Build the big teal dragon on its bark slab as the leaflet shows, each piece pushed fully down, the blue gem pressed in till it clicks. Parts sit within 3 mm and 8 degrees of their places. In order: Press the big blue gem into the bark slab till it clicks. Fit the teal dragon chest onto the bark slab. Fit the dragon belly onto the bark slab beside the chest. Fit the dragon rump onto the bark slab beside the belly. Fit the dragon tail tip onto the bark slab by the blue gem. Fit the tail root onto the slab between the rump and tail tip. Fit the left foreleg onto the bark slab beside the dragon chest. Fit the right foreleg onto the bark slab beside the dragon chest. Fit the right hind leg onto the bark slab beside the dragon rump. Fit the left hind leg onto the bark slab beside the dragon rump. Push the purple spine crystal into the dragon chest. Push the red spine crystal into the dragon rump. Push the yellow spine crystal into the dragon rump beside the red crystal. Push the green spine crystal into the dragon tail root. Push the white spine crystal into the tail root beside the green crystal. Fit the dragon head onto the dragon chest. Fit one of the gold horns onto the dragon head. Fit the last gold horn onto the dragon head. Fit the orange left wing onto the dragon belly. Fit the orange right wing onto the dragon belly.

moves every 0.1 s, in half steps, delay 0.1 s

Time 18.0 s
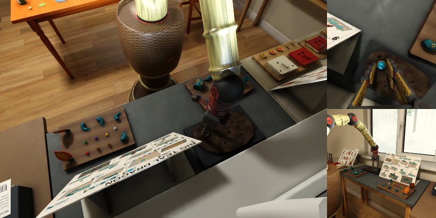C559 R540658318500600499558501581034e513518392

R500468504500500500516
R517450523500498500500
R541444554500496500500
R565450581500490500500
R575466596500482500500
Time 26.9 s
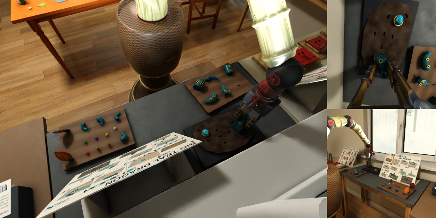C559 R578653326500600500441500581035e531521397

R498506500
R498508502
R498508502
R498508502
R498508500
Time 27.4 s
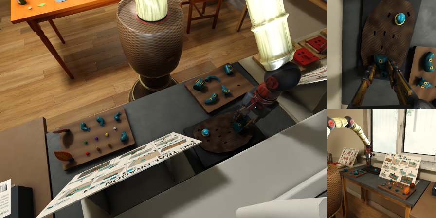C559 R578656326500600500441500581035e532523397

R498508500
R498510502
R498514502
R498498500
hold
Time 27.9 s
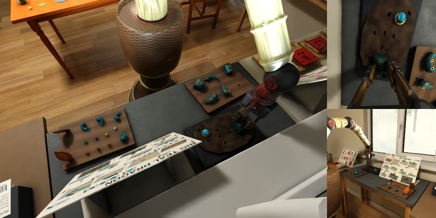C559 R578656326500600500441500581035e532524396

hold
hold
hold
hold
R498496502
hold
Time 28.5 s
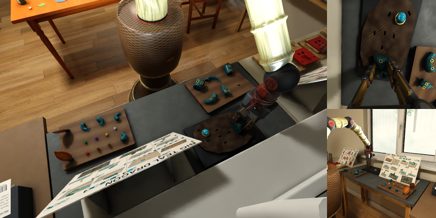C559 R578656326500600500441500581035e532523396

hold
hold
R498496500500500500511
R498498502
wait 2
R496498500
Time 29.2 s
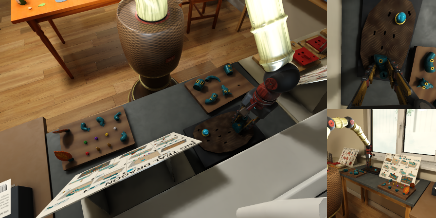C559 R578656326500600500441500581037e532523396

hold
R498490500
R498472502
R494444506
R485412519
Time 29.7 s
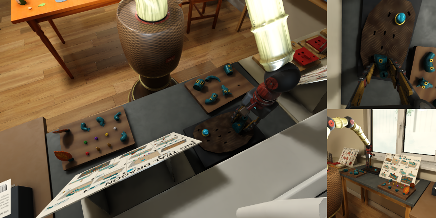C559 R578655326500600500441500581046e531522397

R470402542500498500508
R448420575500492500500
R430454602500482500500
R422482615502472502500
R420496617502466502500
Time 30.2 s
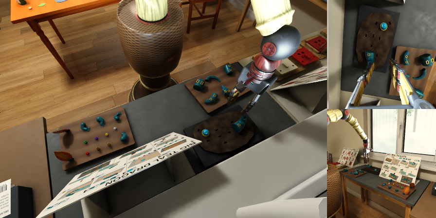C559 R569637339501600499437502577051e522503411

R420504617504462502500
R420508617502462500500
R422516615502468502500
R428530606502478502500
R444546581
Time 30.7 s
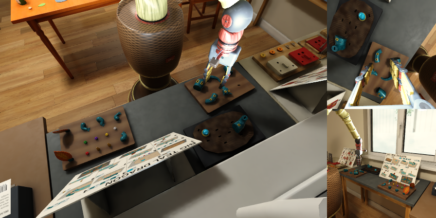C559 R547639371501600499415501553054e509490430

R463554552
R481546525
R492530508
R498512502
hold
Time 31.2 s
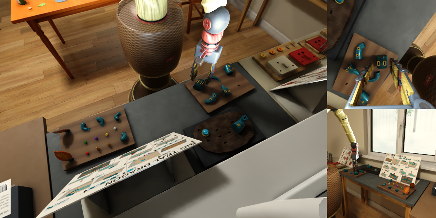C559 R541650381500600500414500551054e510493429

hold
hold
hold
hold
hold
R496508498500498500500
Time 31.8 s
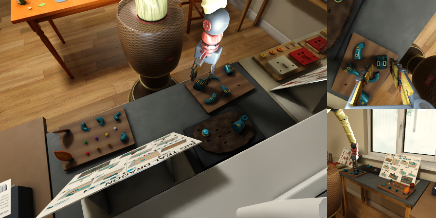C559 R541650381500600500414500551054e510493429

R496520498
R496534498
R498538500
R498532502
R498520502
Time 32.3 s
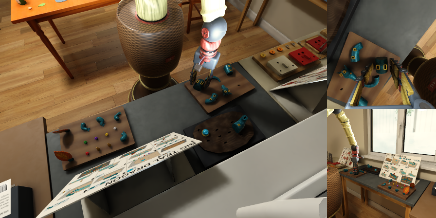C559 R541658380500600500414500550054e513497425

R498508500
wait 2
R498496500500500500477
hold
R498498500
hold
